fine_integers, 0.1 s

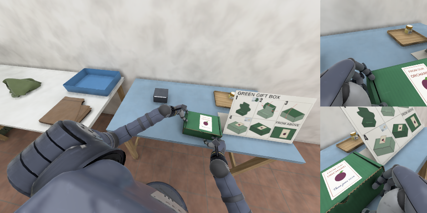R 519 -38 58, 48 60 -64, 78 -62 0, 28, tips 15 17 124, 14 76 125, 7 44 75, -10 41 66, -21 39 60. L 573 149 90, 23 -56 -79, -94 -34 -3, 34, tips 19 -14 124, 16 -82 125, 7 -43 72, -10 -41 64, -22 -39 58. Base. Head 35 48. Camera 112 44 675, 55 38 -74, 57 -82 0
51904,-3764,5753,-22986,-11156,-10760,2815,1468,1691,12433,1436,7625,12489,654,4388,7459,-974,4062,6629,-2134,3897,5971,57296,14899,8993,21935,-15516,7748,3376,1902,-1402,12398,1592,-8221,12509,656,-4334,7233,-952,-4084,6422,-2154,-3911,5787,0,0,0,6102,8393

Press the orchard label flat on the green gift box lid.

52114,-3539,5742,-22929,-11202,-10743,3037,1470,1491,12433,1591,8047,12549,652,4384,7463,-976,4064,6642,-2090,3901,5900,57225,14817,8149,21920,-15481,7496,3666,1502,-1102,12398,1500,-8180,12553,658,-4335,7244,-955,-4097,6373,-2134,-3911,5792,5,1,0,6098,8392
